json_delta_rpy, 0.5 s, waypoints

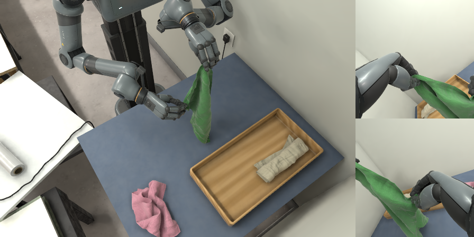R 551 -65 1096, 22 88 -42, 97 -21 7, 0, tips 16 45 121, 24 56 124, 6 57 123, -13 53 121. L 551 32 1252, 56 6 -83, -83 8 -55, 0, tips 17 -40 124, 24 -53 125, 6 -49 125, -13 -48 121. Base. Camera 1009 -362 1938, -43 26 -87, 54 84 -1

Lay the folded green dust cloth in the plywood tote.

{"right": {"position": {"x": 0.7, "y": 30.1, "z": -14.3}, "rotation": {"roll": 11.4, "pitch": 0.3, "yaw": 3.4}, "thumb": {"thumb_x": 4.0, "thumb_y": 18.8, "thumb_z": -9.0}, "index": {"index_x": -0.9, "index_y": -12.3, "index_z": -5.2}, "middle": {"middle_x": 0.0, "middle_y": -5.3, "middle_z": -2.5}, "ring": {"ring_x": -0.1, "ring_y": -0.1, "ring_z": 0.0}}, "left": {"position": {"x": -0.5, "y": 0.2, "z": 1.9}, "rotation": {"roll": 2.2, "pitch": -0.4, "yaw": 0.1}, "thumb": {"thumb_x": 3.5, "thumb_y": -27.2, "thumb_z": -12.3}, "index": {"index_x": -1.1, "index_y": 18.2, "index_z": -8.2}, "middle": {"middle_x": 0.0, "middle_y": 9.1, "middle_z": -5.1}, "ring": {"ring_x": -0.4, "ring_y": 0.1, "ring_z": 0.0}}}
